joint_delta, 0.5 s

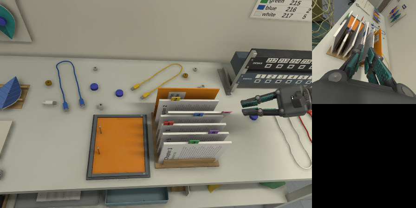R joints 101 35 64 72 -15 -79 56, 827 -106 1011, -40 75 -53, 71 62 33, 15. Torso joints 638. Camera 306 -67 1522, 53 29 -80, 60 -79 11

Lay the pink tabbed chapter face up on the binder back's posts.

R490498499505492518485500
